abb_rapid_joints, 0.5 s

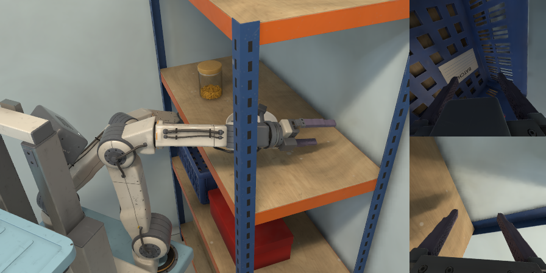R joints 64 -13 106 62 24 52, 561 -575 562, 71 -66 -24, -15 -47 87, 80. L joints -15 61 58 56 41 3, 917 -117 119, 33 -65 -69, 31 -62 72, 80. Torso joints 439. Camera -330 -721 1165, 72 40 -57, 45 -89 -5
T_ROB_R: MoveAbsJ [64.5,-13.0,106.3,61.6,23.6,51.7], vmax, fine, tool0;
T_ROB_R: g_MoveTo 80.0;
T_ROB_L: MoveAbsJ [-14.5,61.3,58.4,56.3,40.8,3.1], vmax, fine, tool0;
T_ROB_L: g_MoveTo 80.0;
Set_torso [438.7];

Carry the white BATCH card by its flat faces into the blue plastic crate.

T_ROB_L: MoveAbsJ [-13.8,37.7,91.3,87.7,26.2,-16.6], vmax, fine, tool0;
